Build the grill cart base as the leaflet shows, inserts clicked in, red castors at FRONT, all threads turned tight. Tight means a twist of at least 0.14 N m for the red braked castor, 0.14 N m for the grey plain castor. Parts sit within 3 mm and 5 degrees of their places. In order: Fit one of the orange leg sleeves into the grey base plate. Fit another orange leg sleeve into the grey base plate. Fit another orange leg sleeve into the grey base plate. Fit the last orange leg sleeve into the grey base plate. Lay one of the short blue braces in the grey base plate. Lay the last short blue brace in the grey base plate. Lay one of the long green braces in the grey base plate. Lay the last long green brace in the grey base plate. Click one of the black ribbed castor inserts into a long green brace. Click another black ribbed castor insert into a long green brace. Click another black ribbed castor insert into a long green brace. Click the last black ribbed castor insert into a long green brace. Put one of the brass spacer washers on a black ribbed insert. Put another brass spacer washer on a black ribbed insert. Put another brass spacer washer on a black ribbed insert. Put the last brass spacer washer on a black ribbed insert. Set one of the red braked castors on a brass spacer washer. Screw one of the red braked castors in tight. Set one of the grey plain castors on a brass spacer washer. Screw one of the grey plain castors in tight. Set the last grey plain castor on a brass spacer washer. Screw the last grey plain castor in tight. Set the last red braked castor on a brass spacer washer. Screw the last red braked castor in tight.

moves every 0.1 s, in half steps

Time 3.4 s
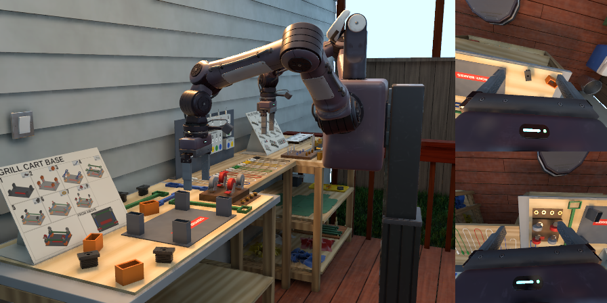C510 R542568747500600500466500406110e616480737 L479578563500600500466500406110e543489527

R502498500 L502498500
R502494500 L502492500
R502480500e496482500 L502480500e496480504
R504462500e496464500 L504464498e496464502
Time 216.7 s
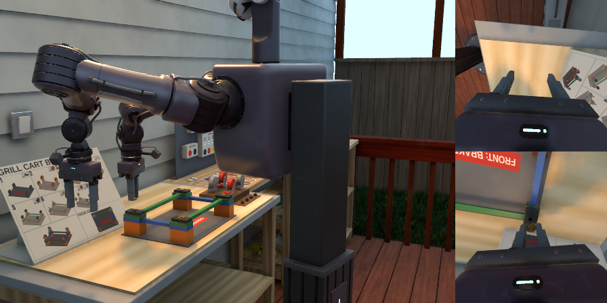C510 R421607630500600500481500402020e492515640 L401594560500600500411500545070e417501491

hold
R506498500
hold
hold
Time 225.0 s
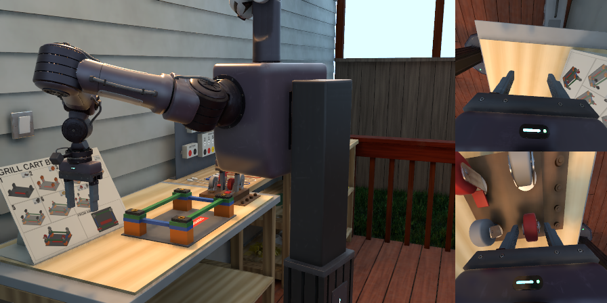C510 R501626728500600500588500453053e546523676 L402594560500600500411500545070e417500491

hold
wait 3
R502498498
hold
hold
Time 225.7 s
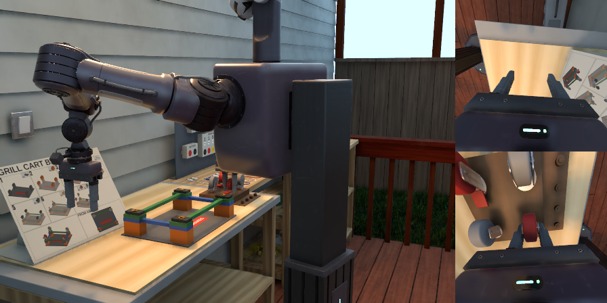C510 R501627728500600500588500453029e546523676 L402594560500600500411500545070e417500491

R502472498
R500446494
R494430476
R487428453
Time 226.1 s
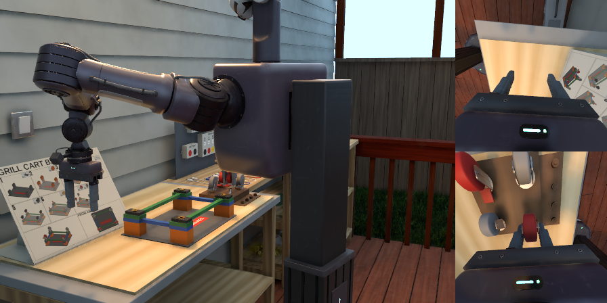C510 R501619727500600500588500453029e550518677 L402594560500600500411500545070e417500491

R479442426
R474460410500500498500e518478499
R470468404e510482499
R468470404500498500500e506484498
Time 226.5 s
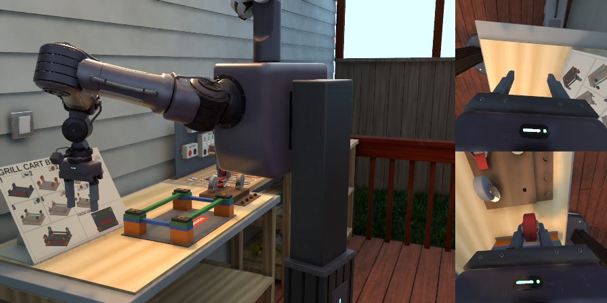C510 R495607708501600501588500453029e557512677 L402594560500600500411500545070e417500491

R469470402e502486498
R471470402
R470470404
R468472404e470474496
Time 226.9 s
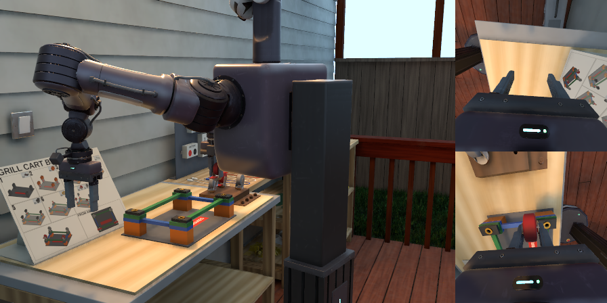C510 R488601686500600501588500453029e558510676 L402594560500600500411500545070e417501491

R469478402e460468493
R469482402500498500500e456478493
R469490400e449478491
R469494400e443480488
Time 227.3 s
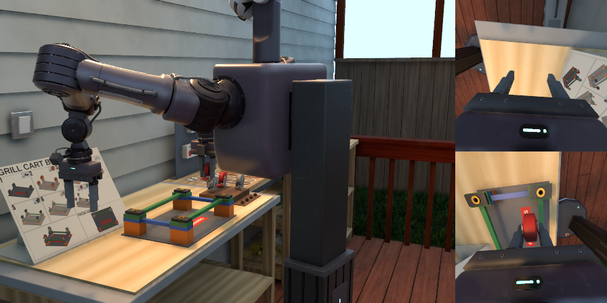C510 R480597665500600501589500454029e549503675 L401594560500600500411500545070e417501491

R471502402e439494488
R471506402498498500500e433502485
R469508402e427506481
R469510402e425508477
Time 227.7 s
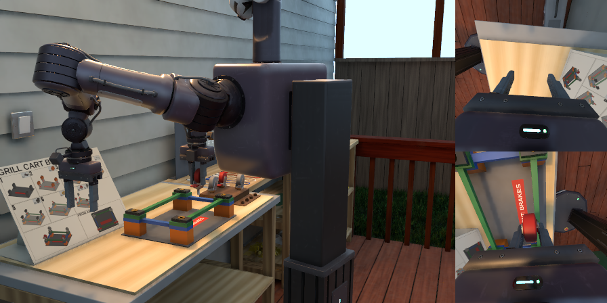C510 R473599642501600501589500455029e535502672 L401594560500600500411500545070e417500491

R471512402e426510473
R471510402e422510465
R470510404500498500500
R472510412e427502453
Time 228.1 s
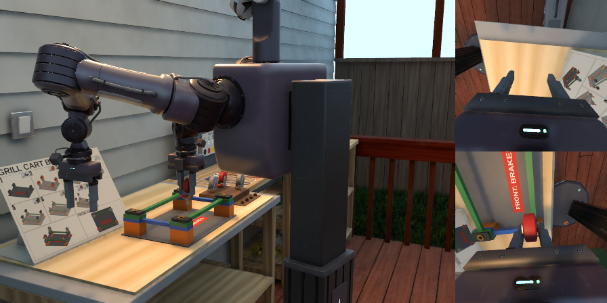C510 R466601623501600501589499455029e517505664 L401594560500600500411500545070e417500491

R480512437e447490458
R490510463500500502500e470492474
R499506482
R501504492
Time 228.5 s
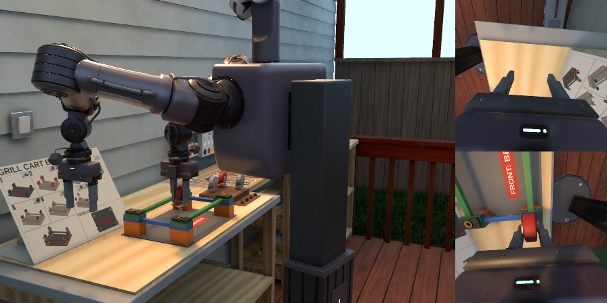C510 R462604610501600501590500456029e509503657 L401594560500600500411500545070e417500491

hold
hold
hold
hold
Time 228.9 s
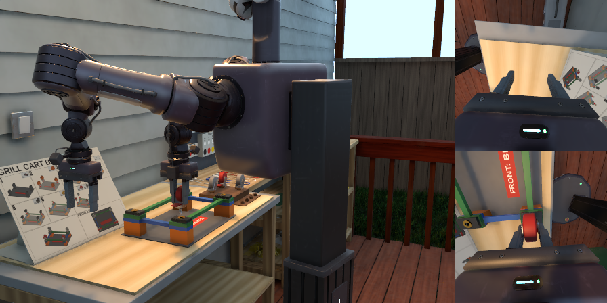C510 R462605610500600501590500456029e509504657 L401594560500600500411500545070e417500491

hold
hold
R506498502
R506498504
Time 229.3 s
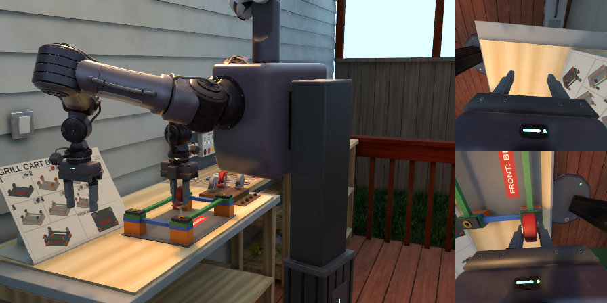C510 R462605610500600501590500456029e509504657 L401594560500600500411500545070e417500491

hold
hold
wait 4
R504502498
R504504498498498500500
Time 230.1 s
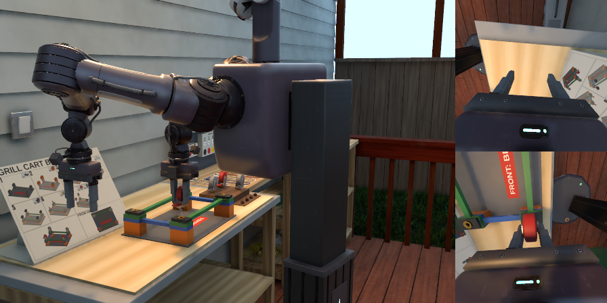C510 R462605610500600501590500456029e509504658 L401594560500600500411500545070e417500491

R504506498
R502510500
R502512500
R504514500
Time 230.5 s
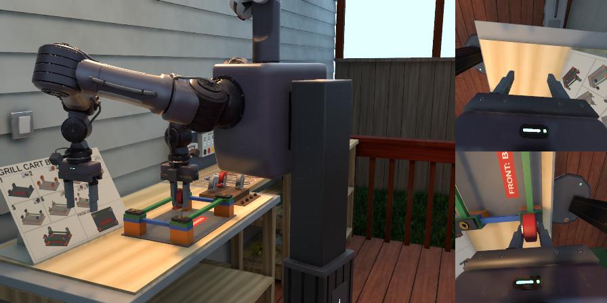C510 R462607610501600500590499456029e509505658 L401594560500600500411500545070e417500491

R504518500
R504518500
R502512500
R502506500
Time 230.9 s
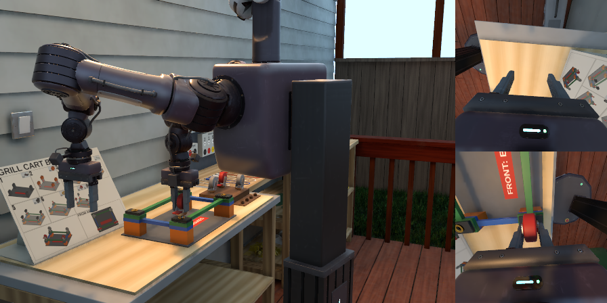C510 R463611610501600500590499456029e508508658 L401594560500600500411500545070e417500491

R502502500
hold
hold
R502502500500538502500
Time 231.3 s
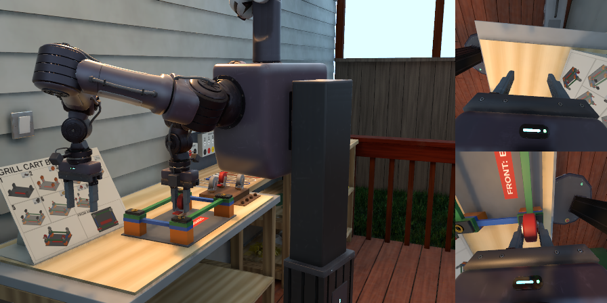C510 R463611610500600500588500453029e508508657 L401594560500600500411500545070e417500491

R502502500500578502500e502518504
R502502500500592500500
R502502500500586500513
R502502500500552500500
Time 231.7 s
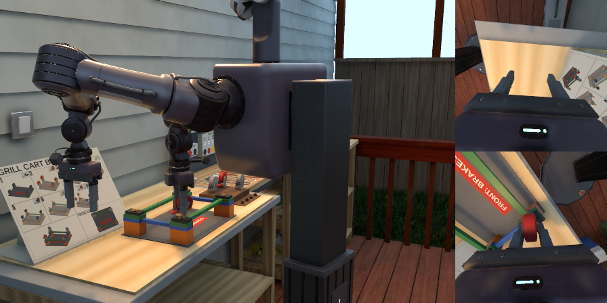C510 R462611610500600500544500410029e509512659 L401594560500600500411500545070e417500491

R502502500500518500500
hold
hold
hold
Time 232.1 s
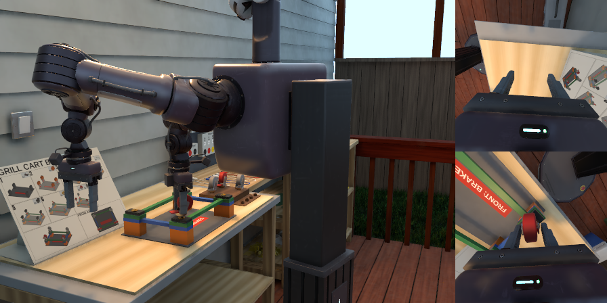C510 R462612610500600500541500409042e509513659 L401594560501600500411500545070e417500491

R508494501500500500516
R520478501
R530462504500498502500e519464509
R536462506500486500500e522448507
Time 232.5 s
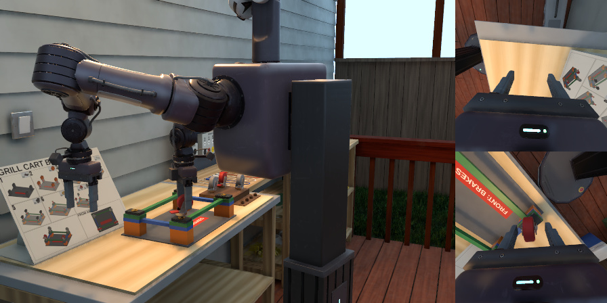C510 R466606611500600500543500410058e512509661 L401594560500600500411500545070e417500491

R540470505500472500500e522462507
R549482487500466500500e518478507
R556494468500466500500
R542500449500466500500
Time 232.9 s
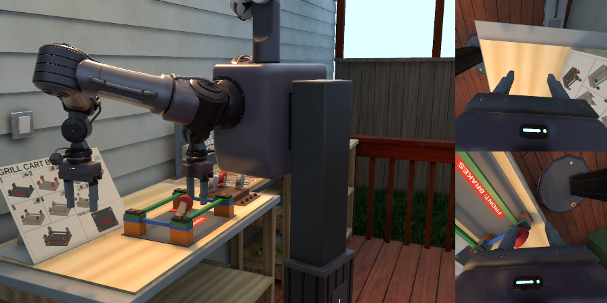C510 R477603607500600500564500424058e515503662 L401594560500600500411500545070e417501491

R512500437500466500500
R480500443500464498500
R455498461500464500500
R443498490498466500500
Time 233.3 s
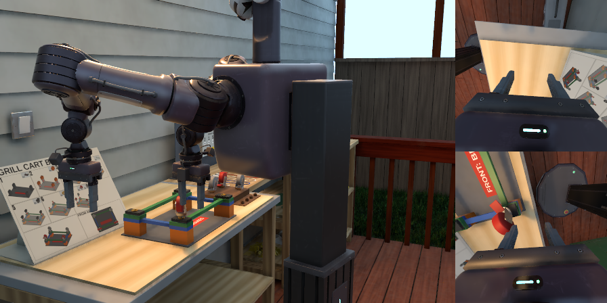C510 R470603596500600500583500444057e506503654 L401594559500600500411500545070e417501491

R438498522498468500500e489488485
R451500549500478500500e504486500
R470498564500490502500e519494517
R499498572500496502500e534494530
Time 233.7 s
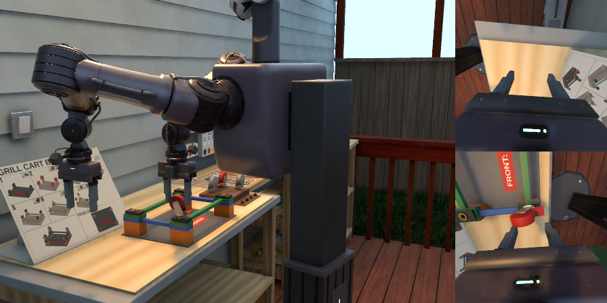C510 R461603605501600500590499456057e506501654 L401594560500600500411500545070e417500492

R528498568
R555500548
R571498523
R571498491
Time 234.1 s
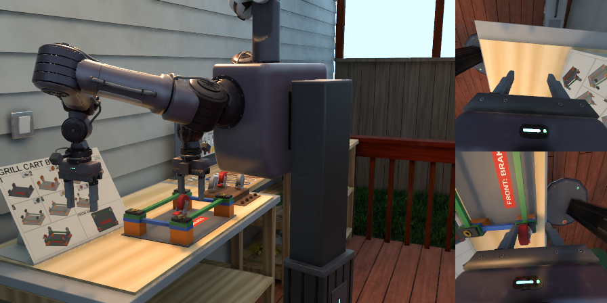C510 R472603616500600500590500456058e517500663 L401594560500600500411500545070e417500491

R563500464
R540500441e477500484
R515500429
R480498433
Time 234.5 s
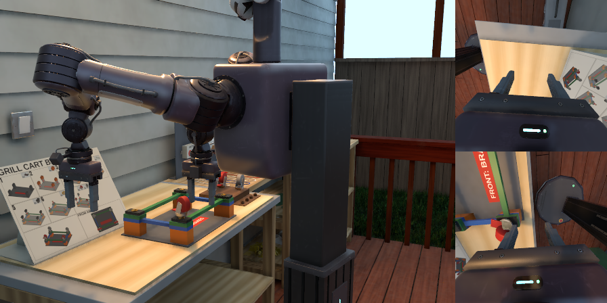C510 R479603603500600500590500456058e514500660 L401594560500600500411500545070e417501491

R454498445
R438498474
R434500504
R442500534e494496494
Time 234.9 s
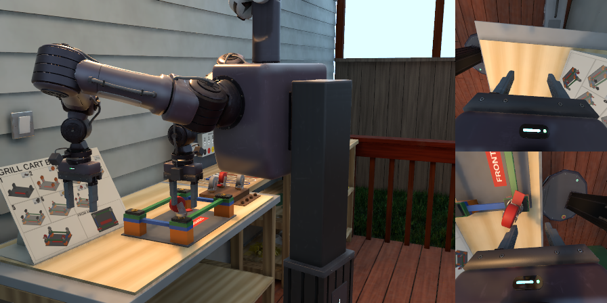C510 R466603598501600500590500456057e505502652 L401594559500600500411500545070e417501491

R460498557
R489498569
R519498569
R548500555
